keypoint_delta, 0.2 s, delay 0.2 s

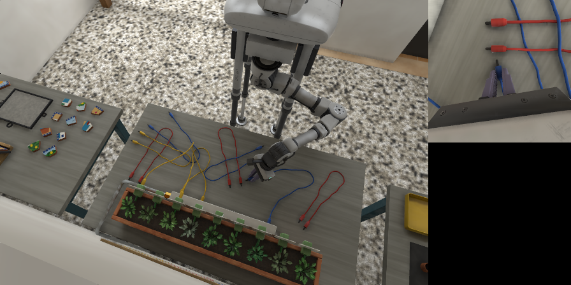R 142 1154 412, -39 91 -15, -35 1 94, 12. Base. Camera 1169, -3 89 46, 100 3 0

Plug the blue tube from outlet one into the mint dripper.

R501435493500501509507501485 B500500500
